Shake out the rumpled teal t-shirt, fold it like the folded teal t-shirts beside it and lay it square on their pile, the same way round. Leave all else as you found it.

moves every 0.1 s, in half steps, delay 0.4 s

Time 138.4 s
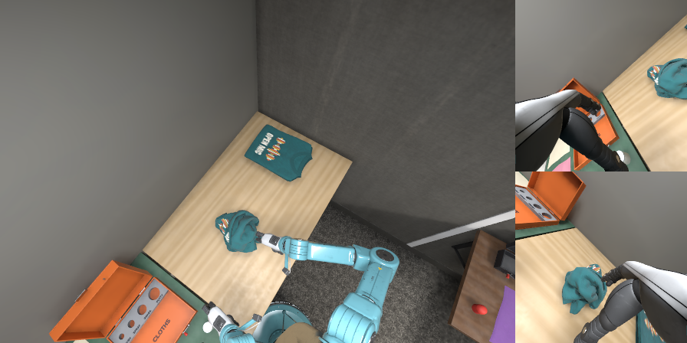C565 R509780296500600500415500553096t515488623i521606624m504606625e602729271 L465758232500600500585500447096t515512623i521394624m504394625e468749160

hold
B500497500
B500490500
B499481499
B499471498
B498461498
B498454498
B498448497
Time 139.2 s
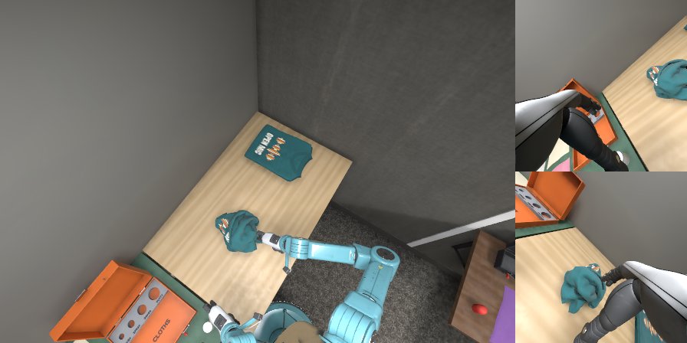C565 R510780298500600500415500553096t515488623i521606624m504606625e603729272 L466758234500600500585500447096t515512623i521394624m504394625e469749162

B498442497
B498438497
B497435497
B497434497
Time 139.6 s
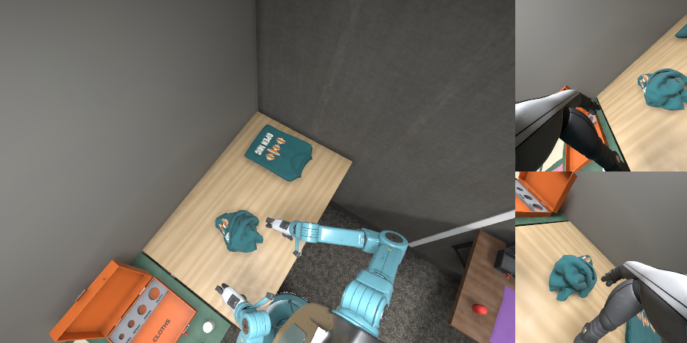C565 R522780313500600500416500553096t515488623i521606624m504606625e613729285 L478758250500600500584500446096t515512623i521394624m504394625e478749175

B497435497
B498436497
B498439497
B498444497
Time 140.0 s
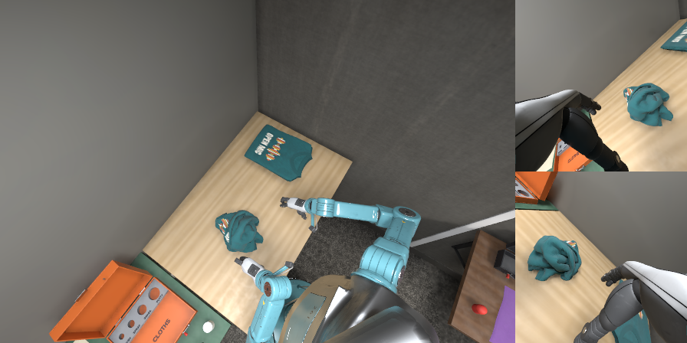C565 R539780337500600500416500554096t515488623i521606624m504606625e629729307 L494758274500600500584500446096t515512623i521394624m504394625e493749199

B498450497
B498456498
B498464498
B499473499
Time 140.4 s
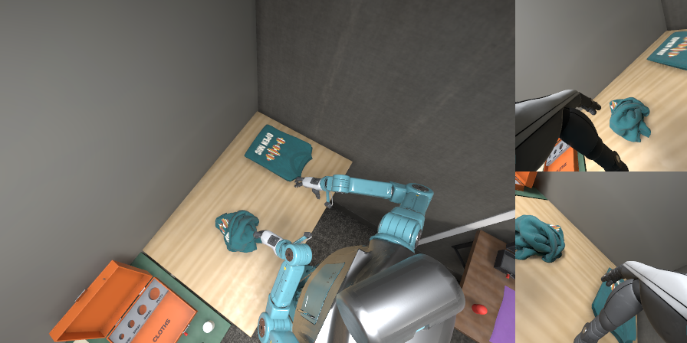C565 R557780360500600500417500555096t515488623i521606624m504606625e647729330 L511758298500600500583500445096t515512623i521394624m504394625e510749223

B499482499
B500492500
hold
hold
